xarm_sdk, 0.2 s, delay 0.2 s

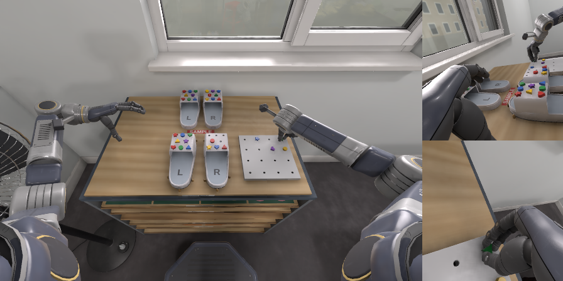R 578 -315 43, 1 -1 -100, 68 -73 1, 5, tips 15 35 125, 24 54 125, 6 56 125, -9 41 64, -22 39 58. L 543 298 156, -8 -65 -76, -52 68 -53, 96, tips 15 23 117, 21 -116 118, 4 -117 119, -12 -117 115, -28 -114 95. Base. Head 0 52. Camera 108 1 623, 61 0 -79, 0 -100 0
right.set_servo_cartesian([578.2, -314.9, 43.2, 179.3, 0.1, 43.1])
right.set_gripper_position(48)
right.move_thumb(14.6, 34.5, 124.6)
right.move_index(23.6, 54.0, 125.2)
right.move_middle(5.8, 55.9, 125.3)
right.move_ring(-9.5, 40.6, 63.8)
right.move_little(-21.5, 39.2, 57.9)
left.set_servo_cartesian([542.9, 297.8, 156.3, -145.2, -22.9, -157.6])
left.set_gripper_position(850)
left.move_thumb(15.2, 23.1, 117.3)
left.move_index(21.4, -115.9, 118.0)
left.move_middle(4.0, -116.9, 119.5)
left.move_ring(-12.2, -117.0, 115.4)
left.move_little(-27.7, -114.1, 95.0)
base.move(0.0, 0.0, 0.0)
head.move(-0.1, 51.9)

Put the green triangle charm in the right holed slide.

right.set_servo_cartesian([578.2, -315.9, 49.4, 179.2, 0.1, 43.0])
right.set_gripper_position(0)
right.move_thumb(14.8, 39.9, 123.1)
right.move_index(23.2, 52.3, 124.7)
right.move_middle(5.6, 53.0, 124.0)
right.move_ring(-9.5, 40.6, 63.4)
right.move_little(-21.4, 39.7, 56.8)
left.set_servo_cartesian([543.3, 297.3, 156.2, -145.3, -22.9, -157.6])
left.set_gripper_position(847)
left.move_thumb(15.1, 23.0, 117.4)
left.move_index(21.4, -116.6, 117.3)
left.move_middle(4.1, -116.9, 119.4)
left.move_ring(-12.2, -117.2, 115.3)
left.move_little(-27.7, -113.9, 94.7)
